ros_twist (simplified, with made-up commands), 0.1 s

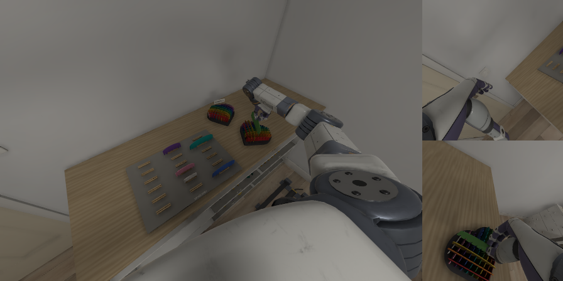R 559 -556 136, 4 10 -99, -37 -92 -11, 0, tips 15 40 124, 22 51 122, 5 53 125, -10 41 67, -21 38 63. L 357 513 489, 0 0 -100, -100 0 0, 96, tips 15 12 123, 21 -106 124, 4 -106 125, -13 -107 122, -28 -104 102. Base. Head -26 50. Camera 118 -34 688, 57 -28 -77, -44 -90 0

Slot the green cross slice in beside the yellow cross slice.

right_twist: {linear: {x: -0.001, y: 0.007, z: -0.028}, angular: {x: -0.07, y: 0.23, z: -0.10}}
right_gripper: {position: 0.000}
right_thumb: {thumb_x: 0.000, thumb_y: 0.000, thumb_z: 0.000}
right_index: {index_x: 0.000, index_y: 0.000, index_z: 0.000}
right_middle: {middle_x: 0.000, middle_y: 0.000, middle_z: 0.000}
right_ring: {ring_x: 0.000, ring_y: 0.000, ring_z: 0.000}
right_little: {little_x: 0.000, little_y: 0.000, little_z: 0.000}
left_twist: {linear: {x: 0.000, y: 0.000, z: 0.000}, angular: {x: 0.00, y: 0.00, z: 0.00}}
left_gripper: {position: 0.096}
left_thumb: {thumb_x: 0.000, thumb_y: 0.000, thumb_z: 0.000}
left_index: {index_x: 0.000, index_y: 0.000, index_z: 0.000}
left_middle: {middle_x: 0.000, middle_y: 0.000, middle_z: 0.000}
left_ring: {ring_x: 0.000, ring_y: 0.000, ring_z: 0.000}
left_little: {little_x: 0.000, little_y: 0.000, little_z: 0.000}
cmd_vel: {linear: {x: 0.000, y: 0.000}, angular: {z: 0.00}}
head: {pan: 0.00, tilt: 0.00}
